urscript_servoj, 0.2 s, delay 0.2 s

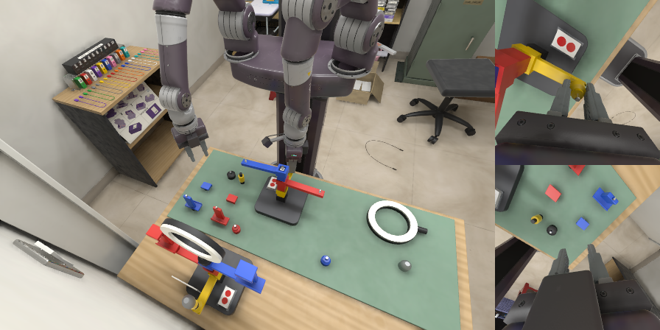R joints 0 26 35 93 0 26 -49, 437 -190 196, 0 0 -100, 76 -65 0, 36. L joints -22 28 51 105 -1 -7 133, 306 91 97, 5 -2 -100, -94 -34 -4, 27. Torso joints 836. Base. Camera 809 227 765, -53 -33 -78, -41 90 -11
servoj([0.0003, 0.4493, 0.6187, 1.6166, -0.0065, 0.4574, -0.8593]) # right
rq_move(157) # right
servoj([-0.3785, 0.4907, 0.8987, 1.8264, -0.0233, -0.1277, 2.3173]) # left
rq_move(183) # left
set_torso([0.836])
set_base([0.000, 0.000, 0.0000])

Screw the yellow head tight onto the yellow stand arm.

servoj([0.0003, 0.4510, 0.6181, 1.6148, -0.0065, 0.4585, -0.8592]) # right
servoj([-0.3724, 0.4678, 0.9369, 1.7955, -0.0944, -0.1123, 1.4528]) # left
rq_move(255) # left
set_base([0.000, 0.000, 0.0002])
